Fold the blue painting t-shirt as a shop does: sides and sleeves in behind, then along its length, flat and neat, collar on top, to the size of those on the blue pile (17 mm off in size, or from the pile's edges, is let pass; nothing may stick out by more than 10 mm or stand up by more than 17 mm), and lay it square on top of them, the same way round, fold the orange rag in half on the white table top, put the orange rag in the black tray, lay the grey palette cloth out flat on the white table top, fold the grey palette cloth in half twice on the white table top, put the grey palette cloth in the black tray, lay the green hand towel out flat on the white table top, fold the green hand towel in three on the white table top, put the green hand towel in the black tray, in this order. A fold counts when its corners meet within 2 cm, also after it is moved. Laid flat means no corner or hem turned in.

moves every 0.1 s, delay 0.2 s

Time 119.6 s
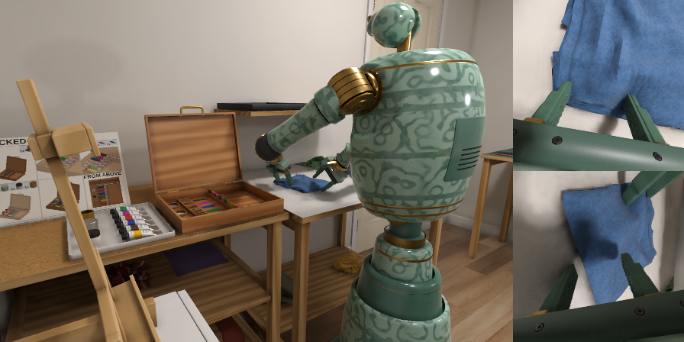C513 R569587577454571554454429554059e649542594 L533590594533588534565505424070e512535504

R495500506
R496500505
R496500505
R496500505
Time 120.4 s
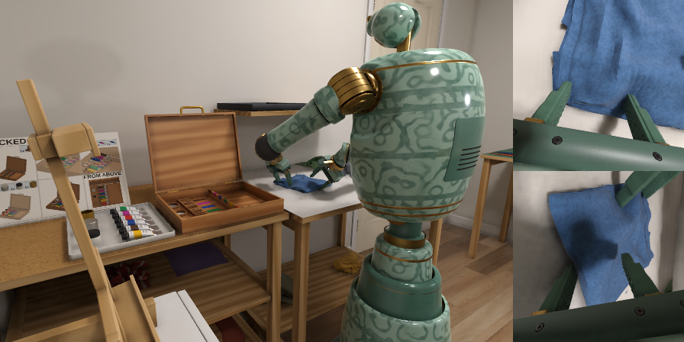C513 R566587580454571554454429554060e648540595 L533590594533588534565505424070e512535504

R497500503
hold
hold
R500500500
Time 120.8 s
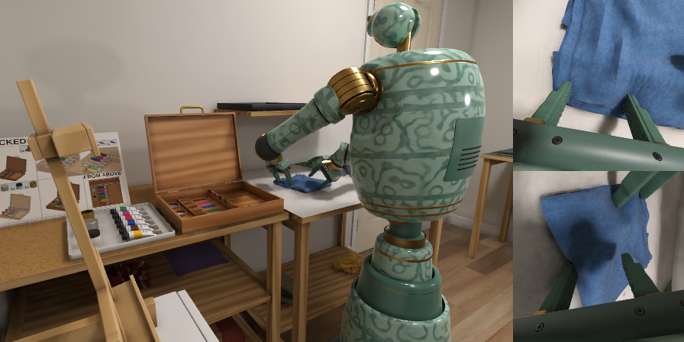C513 R565587582454571554454429554060e647540596 L533590594533588534565505424070e512535504

R501500499500500500480
R503500496
R506499493499500499500
R507499491498500498500
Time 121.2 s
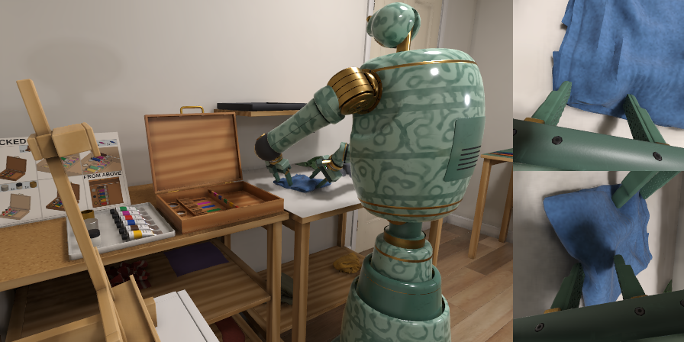C513 R565587581454571554454429554040e647540596 L533590594533588534565505424070e512535504

R507498492497500498500
R505498494495500496500
R503497497493500494500
R501497498491500493500
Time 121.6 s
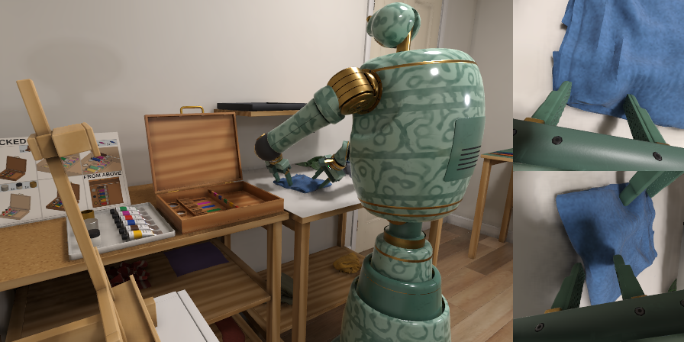C513 R568587578456574551452433556040e648541595 L533590594533588534565505424070e512535504

R501497498491501492500
R502497498491500492500
R501497498491500493500
R501499499491500492500
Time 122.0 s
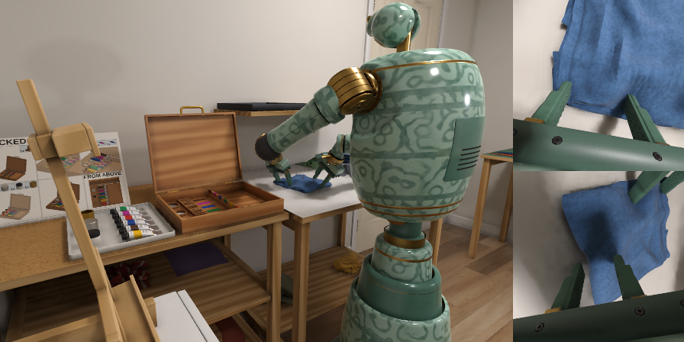C513 R568586577465584541445446564040e647539597 L533590594533588534565505424070e512535504

R501502499490500492500
R500503499490500492500
R500502499491500493500
R500501499494500495500
